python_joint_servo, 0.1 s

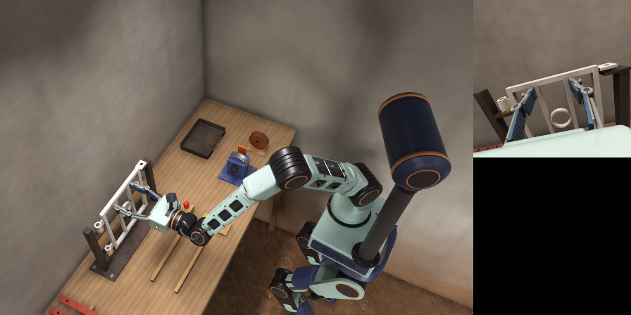R joints -55 46 -9 98 -130 63 -23, 650 419 236, 99 11 4, 11 -99 0, 73. Torso joints 335. Camera -7 896 1387, 30 -54 -79, -86 -51 3
arm.servo_j([-0.961, 0.801, -0.149, 1.710, -2.267, 1.094, -0.394])
arm.gripper.move(0.073)
torso.move(0.335)

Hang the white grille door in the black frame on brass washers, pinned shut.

arm.servo_j([-0.960, 0.803, -0.147, 1.711, -2.267, 1.096, -0.393])
arm.gripper.move(0.060)
